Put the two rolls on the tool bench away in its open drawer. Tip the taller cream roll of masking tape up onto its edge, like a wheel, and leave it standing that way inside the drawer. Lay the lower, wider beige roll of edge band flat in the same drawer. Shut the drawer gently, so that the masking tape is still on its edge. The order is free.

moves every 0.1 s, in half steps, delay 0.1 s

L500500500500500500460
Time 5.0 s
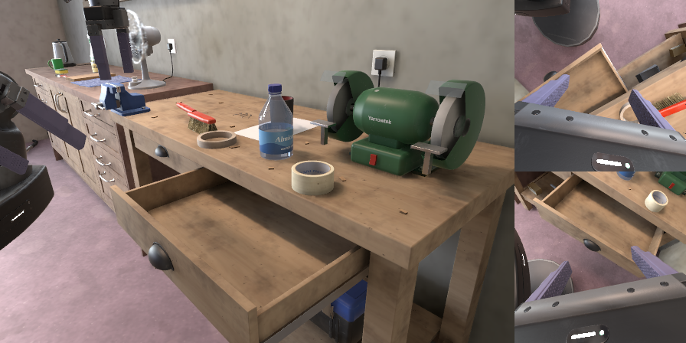C523 R422543378539575553592464483110e321462314 L413528478500600500511500599110e341455435

L505504502500502500460
L512510507503504501460
L521516512505512502500
L527520516508520503500
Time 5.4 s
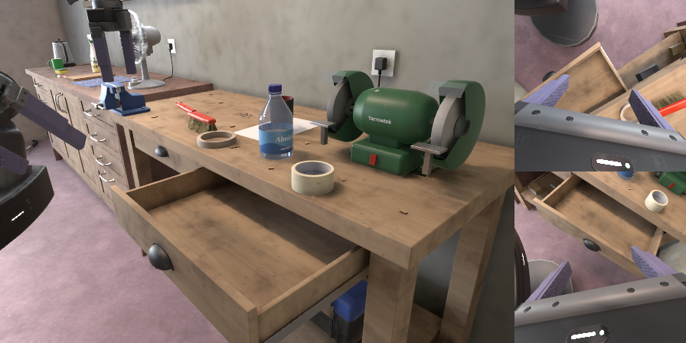C523 R422544378539575553592464483110e321462314 L415529479499600501514499599106e342455436

L528522518510528507460
L526522519512532507460
L526522519513532505460
L526520519513532505464
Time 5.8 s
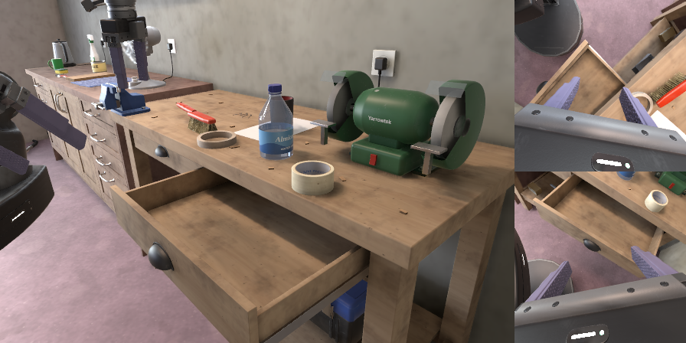C523 R422544379539575553592464483110e321462314 L421534483496599510535492593070e347454443

L526520517514534507500
L526522519514534507500
L529522520513532505500
L531522519513532505500
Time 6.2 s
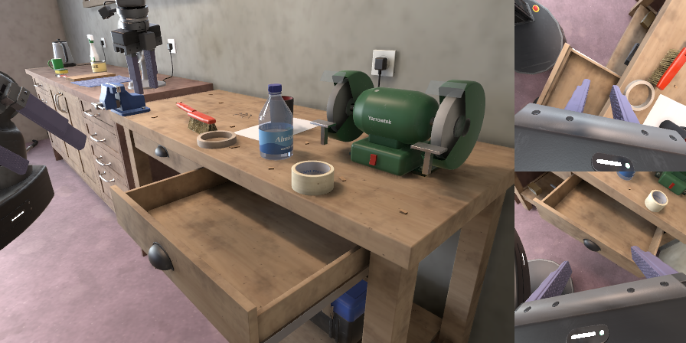C523 R422544378539575553592464483110e321462314 L427539487495598521558486580038e351454449

L531522519512534507500
L531522519512534507500
L532524521513532505500
L532524521513532505500
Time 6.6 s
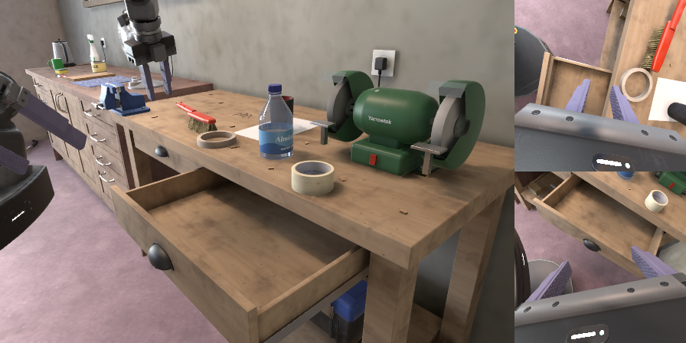C523 R422544379539575553592464483110e321462314 L434544491496595530575483564038e357455456

L533524520514532507500
L534524521514534507500
L534524521513534505500
L535524519513532505500
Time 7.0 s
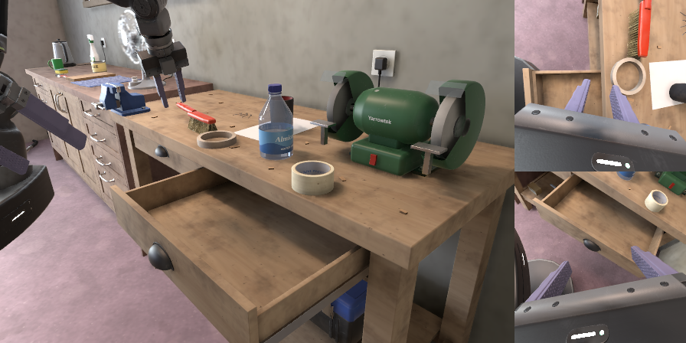C523 R422544379539575553592464483110e321462314 L442550496501591541591482538038e363457464

L536524521514532507500
L539524522512534507500
L538524520511534506500
L536524521513532505500
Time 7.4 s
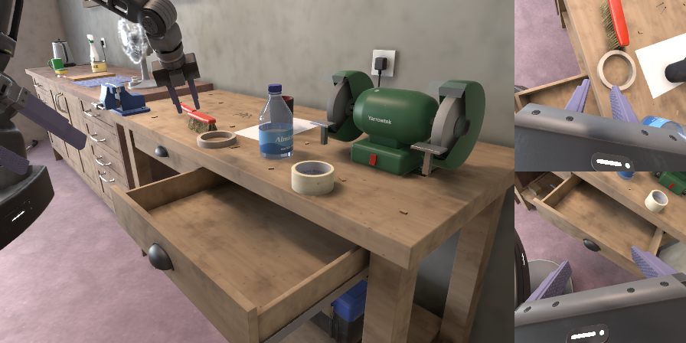C523 R422544379539575553592464483110e321462314 L451556501507587549598485513038e369460471

L536526521513532505500
L538526520514534507500e523522531
L538526520514534507500e522524532
L538526520513532505500
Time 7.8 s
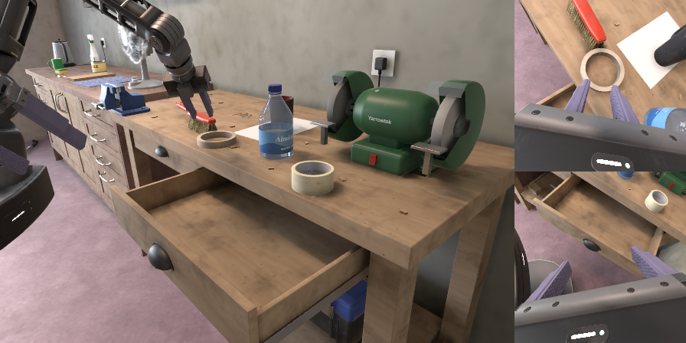C523 R422544379539575553592464483110e321462314 L459562505516582554599490486038e374465477

L540526519513532505500
L540526519513532505500
L540528519511528504500
L538530520509522505500
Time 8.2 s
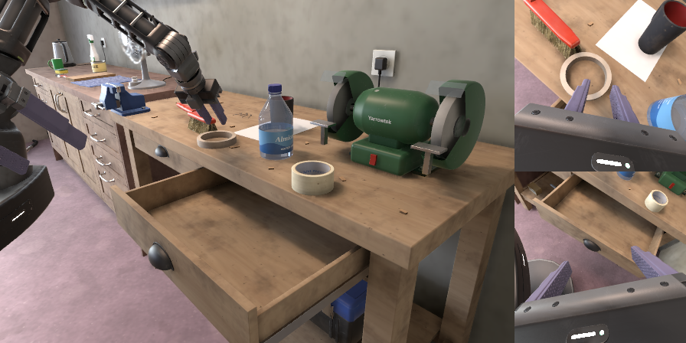C523 R422544379539575553592464483110e321462314 L469568510526578557593497462038e379470483

L529524515505514502500
L518516509
L506506504502502499500
L500500500
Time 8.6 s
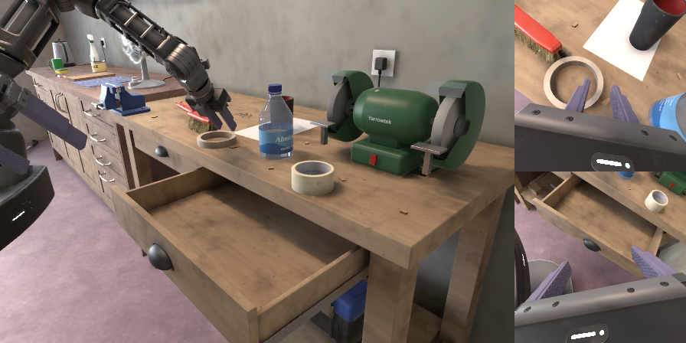C523 R422544379539575553592464483110e321462314 L474573513529577557589500455038e384475487

hold
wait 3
L497496499
hold
hold
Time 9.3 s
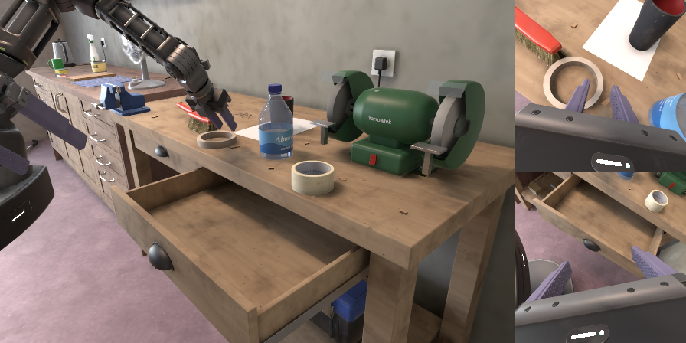C523 R422544379539575553592464483110e321462314 L474573513529576557589500454038e384476487

hold
L499506503
L501514506
L505528511
L508538516
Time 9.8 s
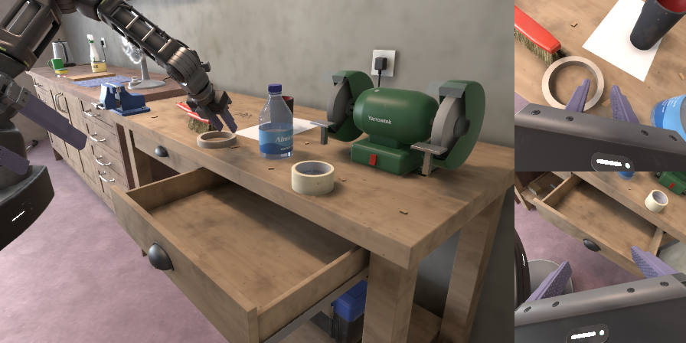C523 R422544379539575553592464483110e321462314 L475575514529576557589500454038e385476488

L508536518
L507530514e511524519
L502520508
L500510504
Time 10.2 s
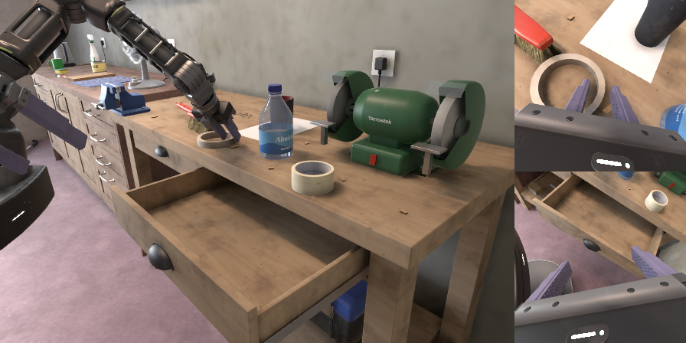C523 R422544379539575553592464483110e321462314 L477584518529577557589500454038e389482491

L500504500
L500500500
hold
L497498499500500500462
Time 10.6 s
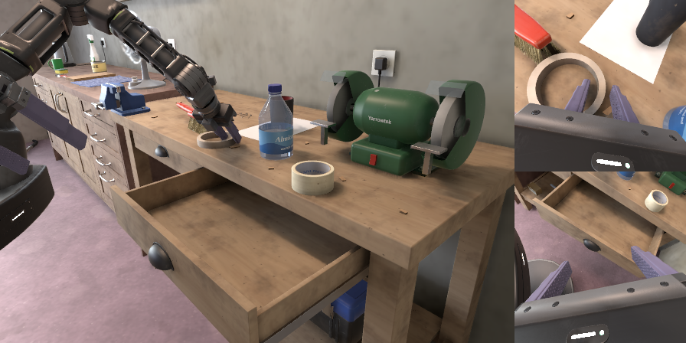C523 R422544379539575553592464483110e321462314 L477585518529576557589500454038e389483492

hold
hold
hold
hold
hold
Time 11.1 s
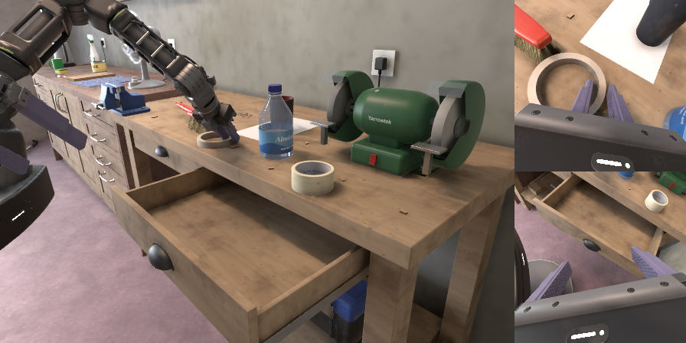C523 R422544379539575553592464483110e321462314 L477585518529577557589500454022e389483492

hold
hold
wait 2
L498492496
L496486491
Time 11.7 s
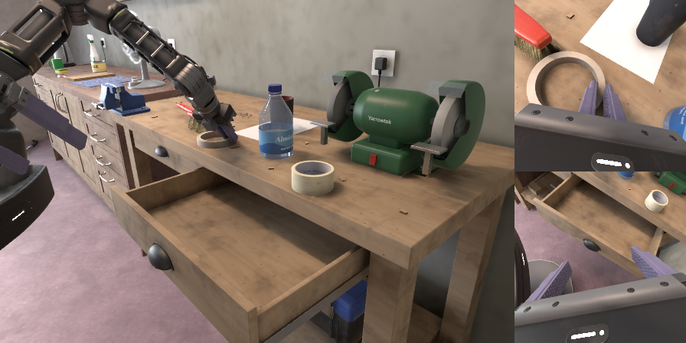C523 R422544379539575553592464483110e321462314 L477585518529577557589500454014e389483492

L484476470
L473466446
R496498497 L463464427
L460468415500502500500
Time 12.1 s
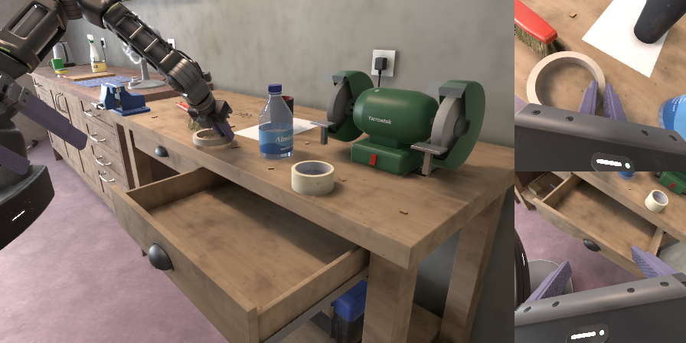C523 R422544379539575553592465483110e321462314 L474580512530576557589500454014e387479489

L461478408500504500500e485474474
L464488404499506503500e493484481
L468502403499510503500
L474512402500512500500
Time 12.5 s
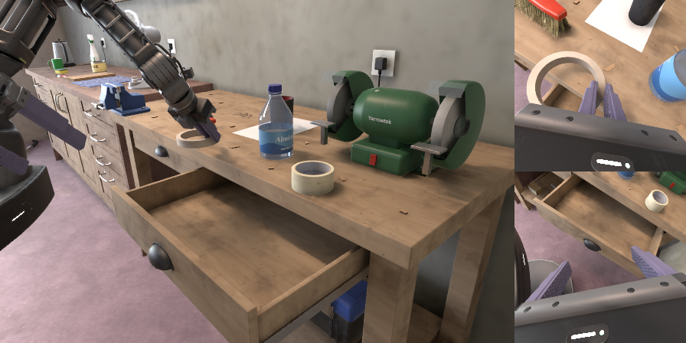C523 R422544378539575553592465484110e321462314 L467576495531576557588500452014e384472483

L481528403500514500500
L490542408500516500500
L499558419498518501500
L506570429498520501500e569550496
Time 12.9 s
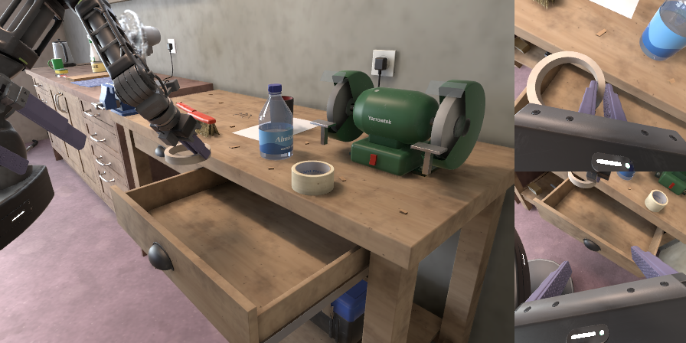C523 R422543378539575553592464483110e321462314 L462580474536576553583500444014e391475481

L512580441500522500500e571554491
L517586450500524500500e567552482
L520588462500524500500e559556484
L522584472500524500500e548562495
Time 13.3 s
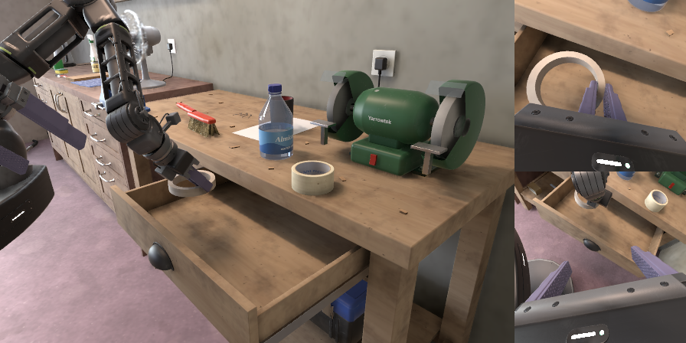C523 R422544378539575553592464483110e321462314 L464599458545577546571500430014e406487479

L518574483500518500500
L514558491499512498500
L509538496
L502520499
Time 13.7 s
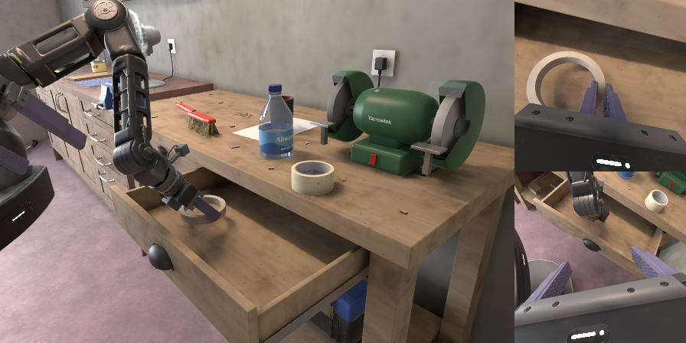C523 R422544378539575553592464483110e321462314 L469616453551576539561500421014e415499478

L500508500
hold
L498498501
hold
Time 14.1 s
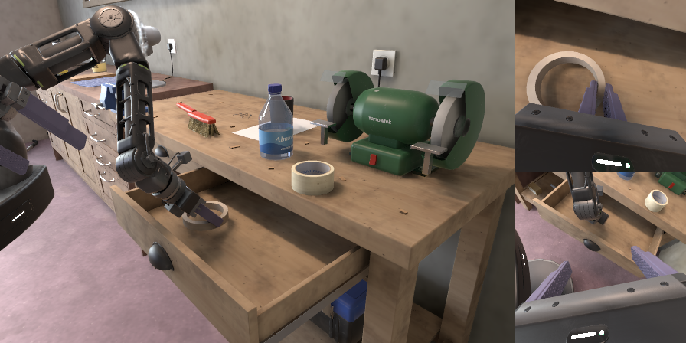C523 R422544378539575553592464483110e321462314 L469619453551576539561500420014e417502478

hold
L498506501
L497514499
L497518499
L497518499
